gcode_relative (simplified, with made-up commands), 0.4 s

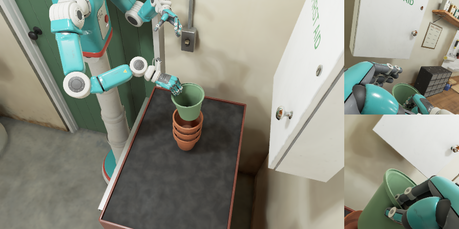R 400 -223 306, 54 6 -84, 80 -35 49, 0, tips 11 23 83, 14 34 83, 3 31 82, -8 29 81, -18 31 73. L 335 -102 457, -19 -94 -28, -96 24 -14, 63, tips 10 8 81, 14 -69 82, 3 -70 83, -8 -70 80, -19 -69 68. Camera 470 -858 1015, -9 59 -80, 99 15 0

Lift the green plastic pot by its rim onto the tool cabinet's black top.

T1 G91 G1 X-8.9 Y-9.8 Z1.8 A0.0 B0.4 C-2.5 S0.0
T1 M100 (thumb) 0.0 0.5 -1.0
T2 G91 G1 X0.2 Y0.3 Z0.0
